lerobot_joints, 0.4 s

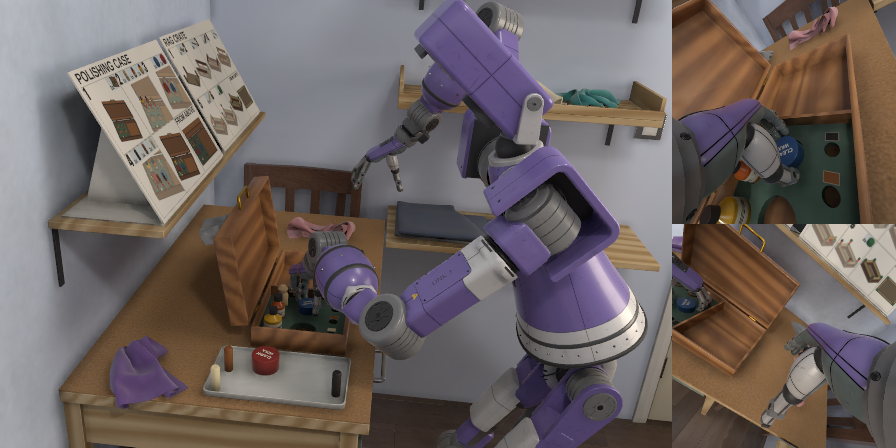R joints 25 146 -57 129 69 15 49, 310 -454 232, 0 0 -100, 100 0 0, 96, tips 15 -12 123, 21 106 124, 4 106 125, -13 107 122. L joints 68 8 -67 88 39 -63 10, 462 -141 39, 0 0 -100, -53 85 0, 56, tips 14 -11 124, 24 -82 125, 6 -82 125, -10 -41 65. Torso joints 455. Base. Camera 367 1209 826, 3 -92 -39, -100 -5 5
{"right_j1.pos": 24.6, "right_j2.pos": 146.3, "right_j3.pos": -57.0, "right_j4.pos": 128.7, "right_j5.pos": 69.1, "right_j6.pos": 15.0, "right_j7.pos": 49.5, "right_grip.pos": 100, "right_thumb_x.pos": 14.9, "right_thumb_y.pos": -12.0, "right_thumb_z.pos": 123.1, "right_index_x.pos": 21.1, "right_index_y.pos": 105.6, "right_index_z.pos": 124.2, "right_middle_x.pos": 3.9, "right_middle_y.pos": 106.3, "right_middle_z.pos": 125.3, "right_ring_x.pos": -12.6, "right_ring_y.pos": 106.7, "right_ring_z.pos": 121.6, "left_j1.pos": 68.2, "left_j2.pos": 8.4, "left_j3.pos": -66.9, "left_j4.pos": 88.3, "left_j5.pos": 38.5, "left_j6.pos": -62.7, "left_j7.pos": 9.7, "left_grip.pos": 58, "left_thumb_x.pos": 14.5, "left_thumb_y.pos": -10.9, "left_thumb_z.pos": 124.2, "left_index_x.pos": 23.7, "left_index_y.pos": -81.9, "left_index_z.pos": 125.2, "left_middle_x.pos": 6.4, "left_middle_y.pos": -82.2, "left_middle_z.pos": 125.3, "left_ring_x.pos": -9.9, "left_ring_y.pos": -40.6, "left_ring_z.pos": 65.0, "t1.pos": 455.1, "forward.pos": 0.0, "left.pos": 0.0, "turn_left.pos": 0.0}

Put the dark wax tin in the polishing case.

{"right_j1.pos": 24.6, "right_j2.pos": 146.3, "right_j3.pos": -57.0, "right_j4.pos": 128.7, "right_j5.pos": 69.1, "right_j6.pos": 15.0, "right_j7.pos": 49.5, "right_grip.pos": 100, "right_thumb_x.pos": 14.9, "right_thumb_y.pos": -12.0, "right_thumb_z.pos": 123.1, "right_index_x.pos": 21.1, "right_index_y.pos": 105.6, "right_index_z.pos": 124.2, "right_middle_x.pos": 3.9, "right_middle_y.pos": 106.3, "right_middle_z.pos": 125.3, "right_ring_x.pos": -12.6, "right_ring_y.pos": 106.7, "right_ring_z.pos": 121.6, "left_j1.pos": 69.0, "left_j2.pos": 8.5, "left_j3.pos": -66.3, "left_j4.pos": 89.9, "left_j5.pos": 39.1, "left_j6.pos": -64.5, "left_j7.pos": 10.3, "left_grip.pos": 59, "left_thumb_x.pos": 14.6, "left_thumb_y.pos": -10.8, "left_thumb_z.pos": 124.2, "left_index_x.pos": 23.7, "left_index_y.pos": -82.1, "left_index_z.pos": 125.2, "left_middle_x.pos": 6.4, "left_middle_y.pos": -82.0, "left_middle_z.pos": 125.3, "left_ring_x.pos": -9.9, "left_ring_y.pos": -40.7, "left_ring_z.pos": 65.2, "t1.pos": 455.1, "forward.pos": 0.2, "left.pos": -0.1, "turn_left.pos": 0.0}
